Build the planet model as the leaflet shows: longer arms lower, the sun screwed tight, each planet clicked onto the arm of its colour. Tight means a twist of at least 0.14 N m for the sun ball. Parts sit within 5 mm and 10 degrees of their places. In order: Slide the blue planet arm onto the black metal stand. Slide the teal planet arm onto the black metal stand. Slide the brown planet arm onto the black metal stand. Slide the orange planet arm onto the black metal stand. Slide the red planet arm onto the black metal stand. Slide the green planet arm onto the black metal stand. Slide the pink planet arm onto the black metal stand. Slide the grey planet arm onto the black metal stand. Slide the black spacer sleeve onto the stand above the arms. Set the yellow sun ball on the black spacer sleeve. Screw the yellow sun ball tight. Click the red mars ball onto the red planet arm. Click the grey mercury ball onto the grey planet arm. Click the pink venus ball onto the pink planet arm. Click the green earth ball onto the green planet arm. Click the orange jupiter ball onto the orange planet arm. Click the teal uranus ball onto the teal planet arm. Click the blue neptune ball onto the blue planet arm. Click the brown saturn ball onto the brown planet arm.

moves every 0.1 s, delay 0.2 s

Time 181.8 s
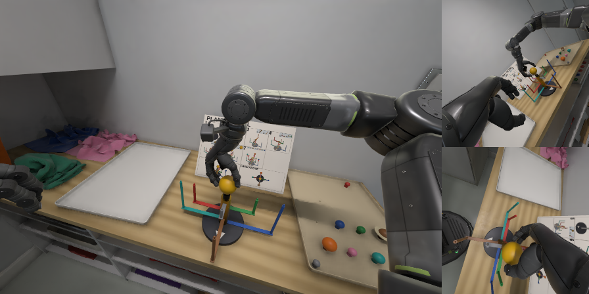C533 R510579326541588476424547545056t515511624i524582625m506582626r490541561l478540555e585523308 L433551278531591529434542438042t515482624i524425625m506425625r490460566l478461559e369571205 E477523

R502498494500438500500r500500502l500500502e493511508
R503499494500438500500l501500501e495511507
R504499494500439500500l501500501e496510506
R506500495500439500500e497502502
R507499497500439500500l500499501e499499500
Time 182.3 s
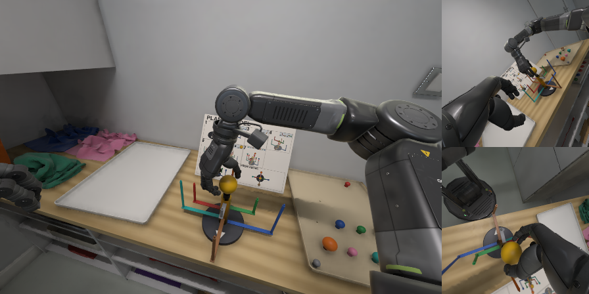C533 R510579324540588525425547454056t515511624i524582625m506582626r490541566l478540559e583528312 L434551278531591529434542438042t515482624i524425625m506425625r490460566l478461559e369571205 E477523

R507499498500438499500e499494498
R507499499500439499500e500496498
R506499500500438499500e502493496
R506499501500438500500e503495496
R506499503500439500500e505494495
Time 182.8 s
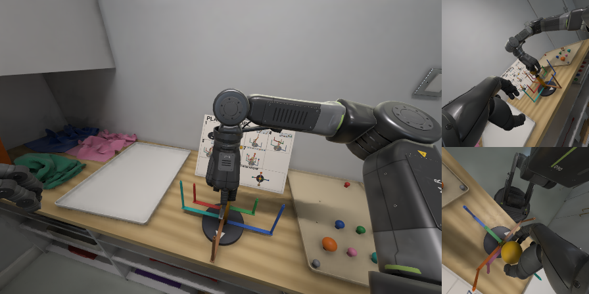C533 R511579324498588548503548412056t515511624i524582625m506582626r490541566l478539560e582528312 L433551278531591529434542438042t515482624i524425625m506425625r490460566l478461559e369571205 E477523

R505499503500440500500e506499497
R504499503500450499500
R502499502500463499500
R501500501500480499500
hold
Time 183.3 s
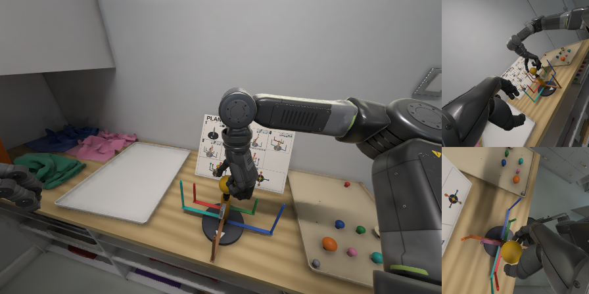C533 R512579325459588523577547457056t515511624i524582625m506582626r490541566l478539560e585527310 L433551278531591529434542438042t515482624i524425625m506425625r490460566l478461559e369571205 E477523

R501499499500499500500
hold
hold
Rt500505500i500495500m500495500
R500499499500501500500
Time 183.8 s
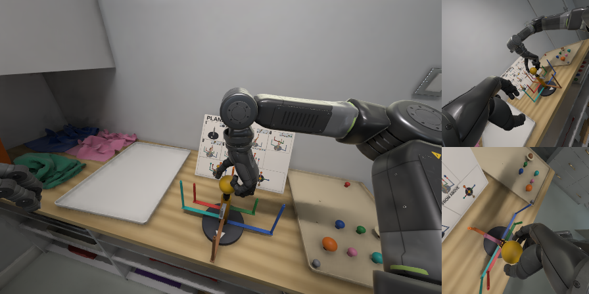C533 R512579325456588516583547471056t515511624i524582625m506582626r490541566l478539560e586528310 L433551278531591529434542438042t515482624i524425625m506425625r490460566l478461559e369571205 E477523

Rt500505500i500495500m500495500
R500499499500503500500t500504500i500501500m500500499
R500499499500512501500t500502500i500498500m500498499
R499499497500524501500t500509499i499495500m500494499r500500498l501500498
R498499496500540500500t501515498i499491499m500491498r500500497e495495500
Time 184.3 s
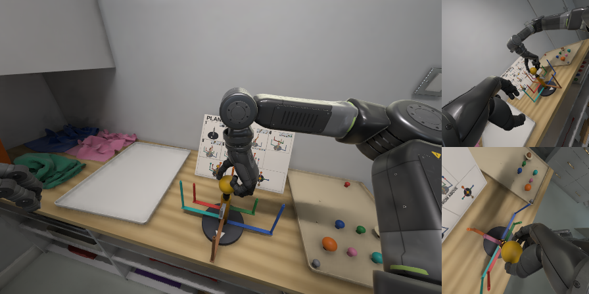C533 R512579324456588517582547468049t515516625i524580626m506579625r490541566l478539560e585528310 L433551278531591529434542438042t515482624i524425625m506425625r490460566l478461559e369571205 E477523

R497499495500553500500t502517497i499490499m500490498l501501497e493494500
R495499496500560500500t502517497i499490499m500490498r500500497
R495499497500561501500t502517497m500490498r500500497l501501497
R495499498500562501500i499490498
R495499499500563501500r500500497l500500498
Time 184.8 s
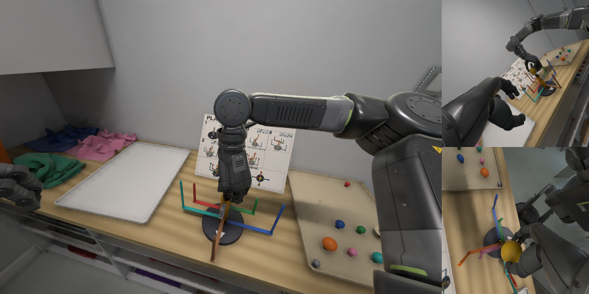C533 R511579324482588543535547419046t515517624i524578626m506577625r490541562l479540556e583524310 L434551278531591529434542438042t515482624i524425625m506425625r490460566l478461559e369571205 E477523

R495499500500561500500l500500498e497491496
R495499501500561500500
R496499502500561501500t502518497i499491499r500501497l500501498
R497499503500561501500
R498499503500561501500e504495495
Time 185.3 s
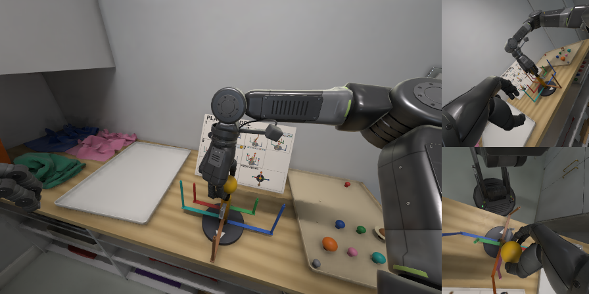C533 R510579324530588536445547431046t515516624i524577625m506576625r490540559l479540553e581519308 L434551278531591529434542438042t515482624i524425625m506425625r490460566l478461559e369571205 E477523

R499499504500562500500e504496496
R500499504500562500500i499492499m500492498r500501499l500501499e505497496
R501498504501562500500e506495494
R502499503501561501500e507497494
R503499503501561501500t505519497r499501500e507497494
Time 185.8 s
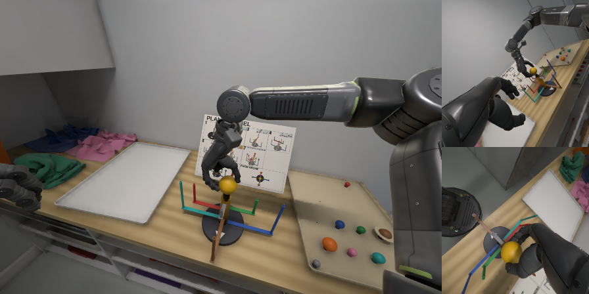C533 R510579325547588491413547515046t514516624i524577625m506576625r490542556l478542551e582515305 L433551278531591529434542438042t515482624i524425625m506425625r490460566l478461559e369571205 E477523

R504499502500562500500e505497495
R505499502500562500500e504496495
R505499500500561500500e503494494
R505499499500562500500e503496496
R505499498500562500500e501497497
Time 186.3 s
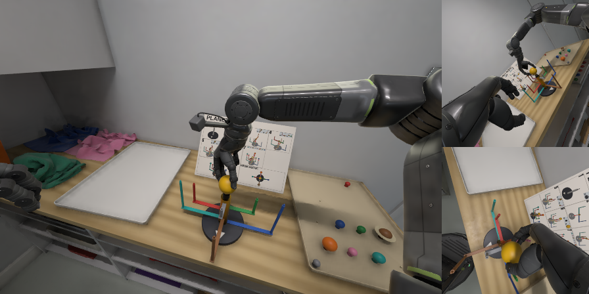C533 R511579326515588455471547583046t513516624i524577625m506577625r490543556l478542551e585513301 L434551278531591529434542438042t515482624i524425625m506425625r490460566l478461559e369571205 E477523

R505499497500561500500t506519497e500499499
R504499496500550499500e498496498
R502499497500537499500e497498500
R500499498500521500500
R499499499500508500500
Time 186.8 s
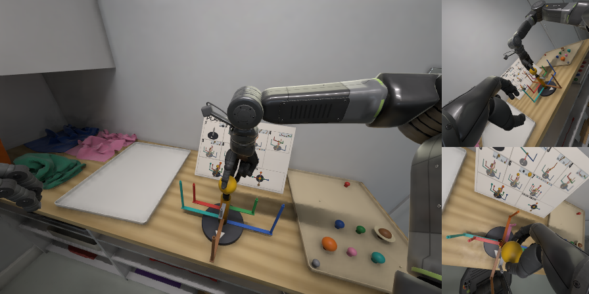C533 R512579326472588462552547571046t514517625i524578625m506577625r489543556l478542551e586512300 L433551278531591529434542438042t515482624i524425625m506425625r490460566l478461559e369571205 E477523

R499499499
hold
Rt506518497
R500499499500500500500
hold
hold
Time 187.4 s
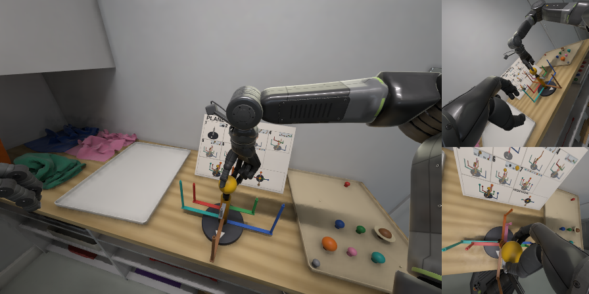C533 R512579326468588466561547564046t514517625i524578625m506577625r489543556l478542551e586511300 L433551278531591529434542438042t515482624i524425625m506425625r490460566l478461559e369571205 E477523

R499499500
Rt503511498i499494499m500495499
R498499500500499500500t501502500i500499500m500499500
R498499500500494500500t500499500i500501500m500501500
R497499500501483500500t500499500i500501500m500501500
R496499501501469500500t501498500i500502500m500502500
R496499501500454500500t501497500i500503500m500502500
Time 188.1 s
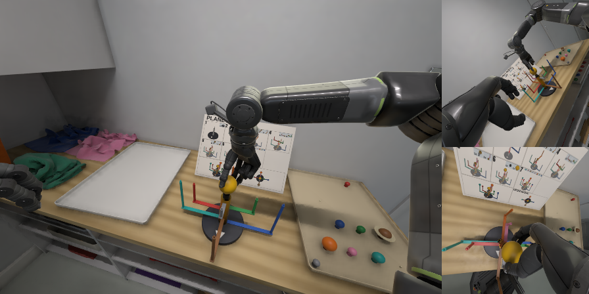C533 R512579326468588465560547565048t515515625i524579626m506578626r489543556l478542551e586511300 L433551278531591529434542438042t515482624i524425625m506425625r490460566l478461559e369571205 E477523

R496499500500444500500t500496500i500503500m500503500e504516510
R495499499500439500500i500501500e503517511
R495499498500438500500m501501500r500499502l500499501e500516511
R495499497500438500500r500499504l501497503e498514510
R496499496500439500500t500501500l500499504e497514510
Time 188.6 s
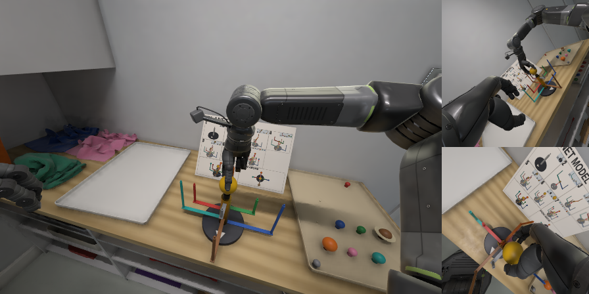C533 R511579326502588453496547588056t515511625i524582626m505583626r489543556l478542551e587517304 L433551278531591529434542438042t515482624i524425625m506425625r490460566l478461559e369571205 E477523

R497500495501439500500m500499500r500499506l500499503e496512509
R498499495501438500500l500501504e497513509
R499499493500438500500r500499504l501499504e495512509
R500499493499438500500l501499504e494512509
R501499493500438500500r500500502e494511508
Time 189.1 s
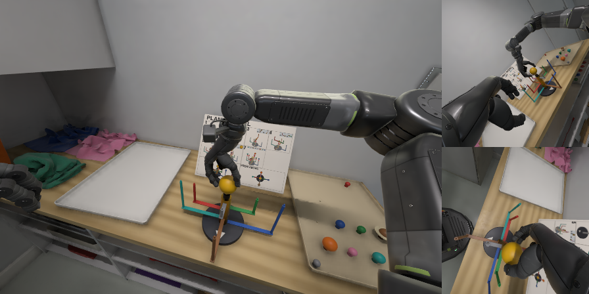C533 R510579325542588479421547540055t515512625i524582626m506582626r490541563l478540556e585523308 L434551278531591529434542438042t515482624i524425625m506425625r490460566l478461559e369571205 E477523

R502500494500438500500e494512508
R504500494500438500500e496512507
R505499495500438500500
R506499496500439500500e499501501
R507499497500438499500e498498500
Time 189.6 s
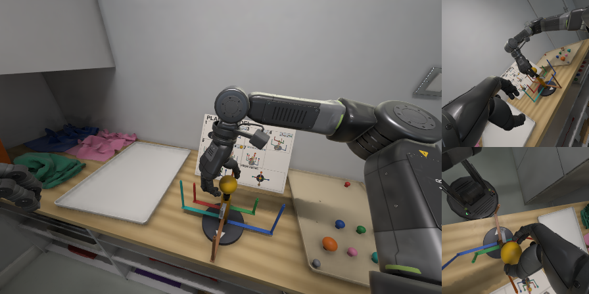C533 R510579324539588527427547450055t515512625i524582626m506582626r490541566l479539560e583529312 L434551278531591529434542438042t515482624i524425625m506425625r490460566l478461559e369571205 E477523

R507499498500439499500e500495498
R506499499500438500500e501494497
R507500500500438500500e503492495
R506499502500439500500e504491494
R506499503500439499500e505496496
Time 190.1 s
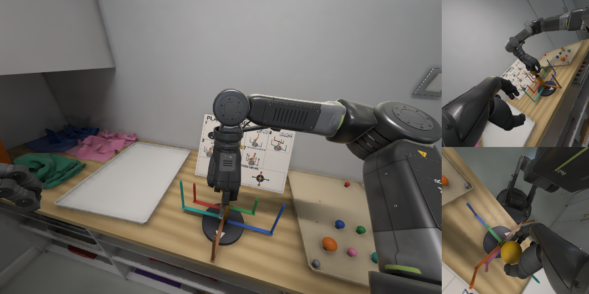C533 R511579324495588547509547412055t515512625i524582626m506582626r490541566l479539560e583528312 L434551278531591529434542438042t515482624i524425625m506425625r490460566l478461559e369571205 E477523

R505499503500442499500e505501498
R503499503500454499500e505504500
R502499503500469500500
R501499501500484500500
hold
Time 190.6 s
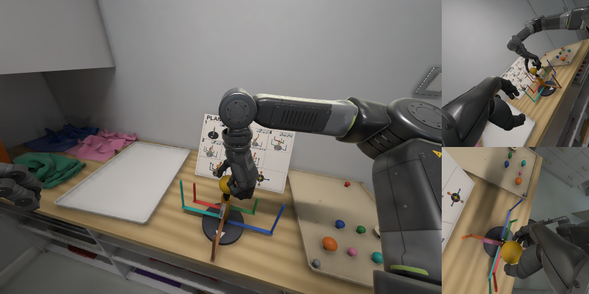C533 R512579324458588522578547459055t515512625i524582626m506582626r490541566l479539560e585527310 L434551278531591529434542438042t515482624i524425625m506425625r490460566l478461559e369571205 E477523

hold
R500499499500500500500
hold
Rt500501500i500498500m500498500
R501499499t500505500i500495500m500495500
Ri500495500m500495500
R501499499500501500500t500504500i500500499m500499500
